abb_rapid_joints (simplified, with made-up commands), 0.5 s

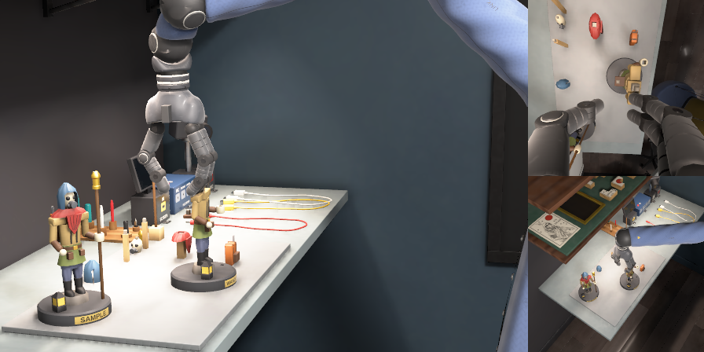R joints 134 14 -131 86 -67 44 -42, 834 -78 214, -1 -1 -100, -95 -31 2, 39, tips 0 -32 177, 15 30 179, -15 30 178. Torso joints 499. Base. Camera -166 1153 548, 54 -82 -20, -84 -55 -2
MoveAbsJ [134.0,13.8,-130.6,86.4,-66.8,44.1,-42.2], v10, fine, tool0;
g_MoveTo 39.4;
Set_thumb [0.0,-31.8,176.6];
Set_index [15.2,29.9,179.1];
Set_middle [-15.2,30.2,178.4];
Set_torso [499.1];
Set_base [0.0,0.0,0.0];

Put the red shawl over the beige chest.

MoveAbsJ [134.9,14.6,-129.8,87.1,-66.8,43.8,-41.9], v30, fine, tool0;
g_MoveTo 40.4;
Set_thumb [0.0,-31.9,176.6];
Set_index [15.2,31.2,179.0];
Set_middle [-15.2,30.2,178.3];
